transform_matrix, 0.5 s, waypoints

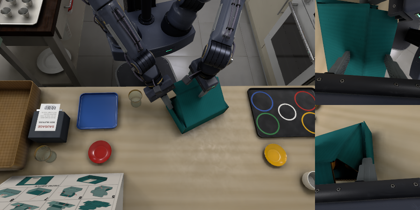R 528 -77 83, 54 33 -77, 15 -94 -30, 0. L 504 35 151, -11 -2 -99, -98 -16 12, 75. Base. Camera 834 -274 875, -37 17 -91, 32 95 5
right matrix: 0.826 0.154 0.542 0.528 -0.042 -0.942 0.332 -0.077 0.562 -0.297 -0.772 0.083; gripper: 0.000
left matrix: 0.161 -0.980 -0.114 0.504 -0.987 -0.160 -0.020 0.035 0.001 0.116 -0.993 0.151; gripper: 0.075
base: 0.000 0.000 0.000

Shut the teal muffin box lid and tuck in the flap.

right matrix: 0.833 0.151 0.532 0.527 -0.039 -0.944 0.328 -0.077 0.552 -0.294 -0.780 0.075
left matrix: 0.161 -0.987 -0.002 0.507 -0.987 -0.161 0.003 0.037 -0.003 0.002 -1.000 0.144; gripper: 0.067
base: 0.000 0.000 0.001
